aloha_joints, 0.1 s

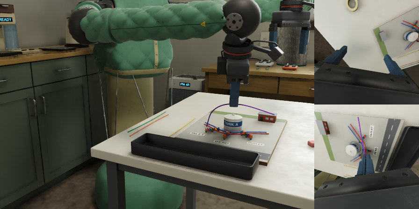R joints 85 16 -81 52 94 -98 -21, 995 -62 857, -21 13 -97, 83 -51 -24, 0. L joints 93 43 -84 92 92 -97 49, 856 233 960, 0 0 -100, 0 -100 0, 110. Torso joints 541. Camera 1622 -516 1048, -90 35 -25, 37 93 -1
[1.615, 0.745, -1.470, 1.603, 1.598, -1.696, 0.862, 1.00, 1.481, 0.274, -1.409, 0.912, 1.641, -1.706, -0.371, 0.00, 0.541]

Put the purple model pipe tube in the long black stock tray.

[1.615, 0.744, -1.470, 1.601, 1.597, -1.695, 0.860, 1.00, 1.514, 0.349, -1.428, 1.000, 1.597, -1.672, -0.232, 0.00, 0.542]
